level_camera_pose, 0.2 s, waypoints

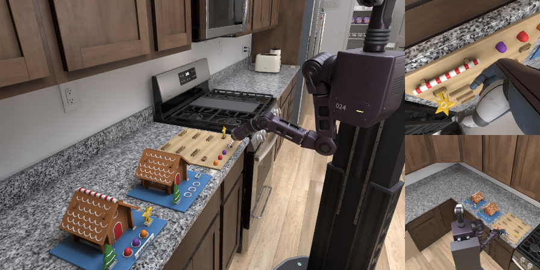R 157 545 1247, -36 22 91, -63 66 -41, 27, tips 13 11 105, 12 65 105, 5 36 62, -8 34 56, -18 33 50. Base. Camera 1544, -1 41 91, 100 1 0
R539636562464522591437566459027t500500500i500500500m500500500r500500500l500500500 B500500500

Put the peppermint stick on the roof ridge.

R539639564470524592427556462024t500502500i500498500l500499500
